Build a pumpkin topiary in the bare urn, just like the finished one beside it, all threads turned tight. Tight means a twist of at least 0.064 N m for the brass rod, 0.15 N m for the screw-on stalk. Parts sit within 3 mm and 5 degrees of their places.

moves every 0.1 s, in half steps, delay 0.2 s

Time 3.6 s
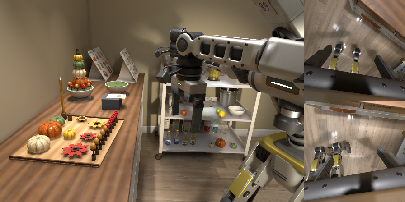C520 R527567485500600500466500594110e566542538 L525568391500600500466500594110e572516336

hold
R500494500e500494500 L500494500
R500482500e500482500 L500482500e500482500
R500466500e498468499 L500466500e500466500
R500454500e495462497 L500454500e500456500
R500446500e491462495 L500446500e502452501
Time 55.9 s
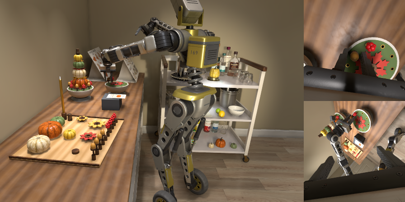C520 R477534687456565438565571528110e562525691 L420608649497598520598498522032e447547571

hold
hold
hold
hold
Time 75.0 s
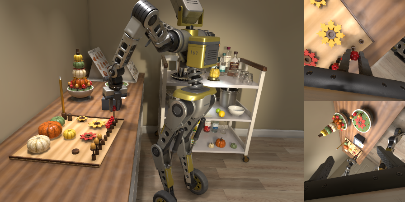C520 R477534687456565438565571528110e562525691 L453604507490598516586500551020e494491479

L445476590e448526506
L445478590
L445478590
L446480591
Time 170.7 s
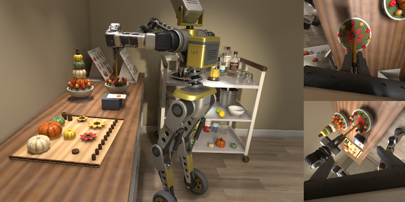C520 R477534687456565438565571528110e562525691 L436566643500600500407500537012e444524572

L500500500500588500500
L500500500500606500500
L500500500500610500500
L500500500500610500500e499494497
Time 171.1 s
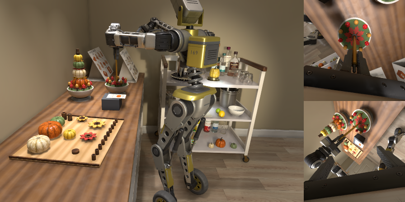C520 R477535687456565438565571528110e562525691 L436566643500600500440500580012e444524572

L501500498500610500500
L501500498500610500500
L501500498500610500500
L501500498500612500500
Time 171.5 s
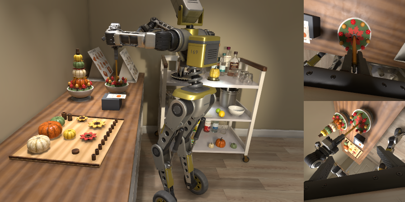C520 R477535687456565438565571528110e562524691 L436566643500600500519500598012e444523572

L501500498502612501500
Re500502500 L501500498502610501500e498492496
L501500498500610500500
L501500498500610500500
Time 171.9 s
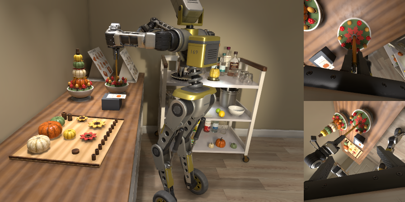C520 R477535687455565438565571528110e562525691 L436566643500600500586500551013e444523572

L501500498500610500500
L499500497500610500500
L499500497500610500500e499494497
L499500497500610500500
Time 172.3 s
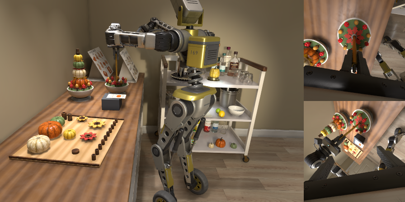C520 R477534687456565438565571528110e562525691 L436566643500600500595500470012e444523572

L499500497500610500500
L499500497500610500500
L499500497500610500500
Re499500502 L498500499500610500500e499494497
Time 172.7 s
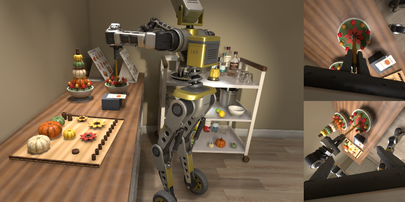C520 R477535687456565438565571528110e562524691 L436566643500600500542500409012e444522572

L498500499500610500500
L498500499502610501500
L498500499502610501500
L498500499502610501500
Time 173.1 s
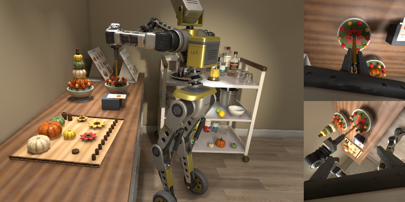C520 R477534687456565438565571528110e562524691 L436566643500600500461500408012e444522572

Re499500502 L500500500500604500500e499494497
L500500500500564500500
L500500500500522500510
hold
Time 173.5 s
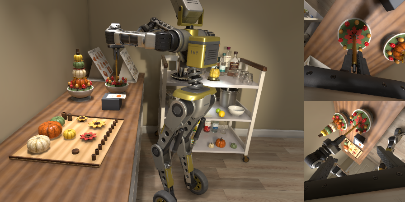C520 R477534687456565438565571528110e562524691 L436566643500600500411500454012e444521572

hold
L500500500
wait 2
L500500500500454500500
L500500500500408500500
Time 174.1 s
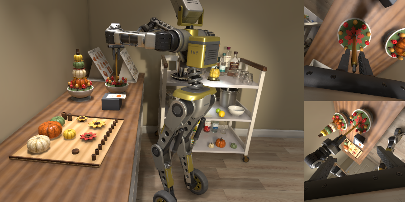C520 R477534687456565438565571528110e562524691 L436566643500600500410500456022e444521572

L500500500500392500500
L500502500500390500500e500498500
L500500500500388500500
L500498500500388500500
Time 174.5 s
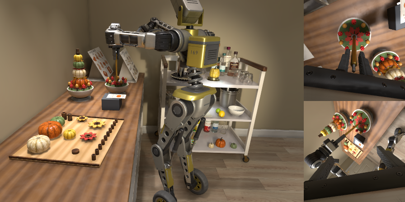C520 R477535687456565438565571528110e562525691 L436566643500600500465500406022e444522572

L500500500500390500500
L500502500500390500500e500500500
L500500500500390500500
L500498500500390500500
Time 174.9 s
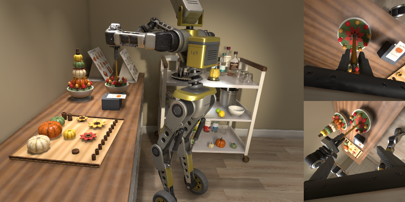C520 R477535687456565438565571528110e562525691 L436566643500600500547500412022e444522572

L500500500500390500500e500498500
L500502500500390500500
L500502500501390498500
L500500500501390498500
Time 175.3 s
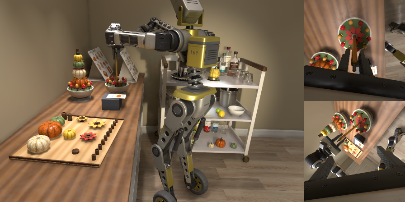C520 R477534687455565438565571528110e562524691 L436566643499600500597501476022e444522572

Re500502500 L500498500500390500500e500498500
L500500500500390500500
L500500500500390500500
L500500500501388498500e500500500
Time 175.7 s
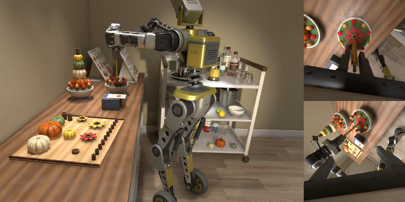C520 R477535687456565438565571528110e562525691 L436566643500600500583500555022e444523572

L500500500500388500500
L500500500500390500500
L500500500501390498500
L500500500501390498500e498498499
